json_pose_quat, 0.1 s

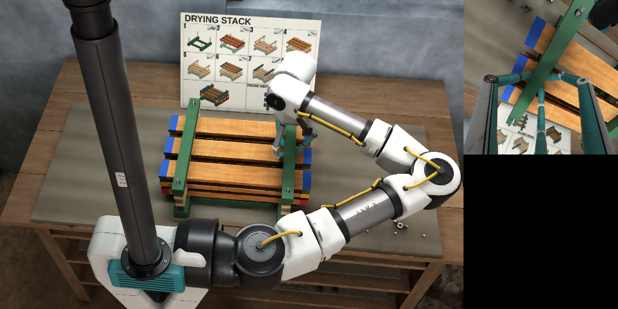R 474 -257 154, 1 0 -100, 1 100 0, 30, tips 0 -27 199, 15 10 198, -15 11 198. Base. Camera -393 -212 1302, 59 7 -81, 10 -99 -1
{"arm": {"position": [0.474, -0.257, 0.154], "rotation": [0.003, 0.005, 1.000, -0.001], "gripper": 0.030, "thumb": [0.000, -0.027, 0.199], "index": [0.015, 0.010, 0.198], "middle": [-0.015, 0.011, 0.198]}, "base": [0.000, 0.000, 0.000]}

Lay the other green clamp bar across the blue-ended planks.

{"arm": {"position": [0.474, -0.257, 0.153], "gripper": 0.029, "thumb": [0.000, -0.028, 0.199], "index": [0.016, 0.011, 0.198], "middle": [-0.016, 0.011, 0.198]}}
